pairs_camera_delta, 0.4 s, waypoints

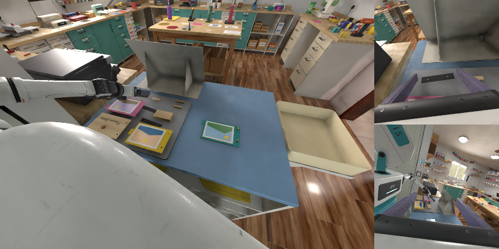R 386 -57 76, -82 -39 42, 55 -73 41, 128. L -292 -191 728, 14 -20 97, 98 14 -11, 126. Base. Head 34 50. Camera 472, 0 -65 -76

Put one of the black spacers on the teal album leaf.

R: position x=+0 y=+0 z=+0 | L: position x=+1 y=+7 z=+15 | base forward=+0 left=+0 turn_left=+0.0 | head pan=+0.0 tilt=-0.1
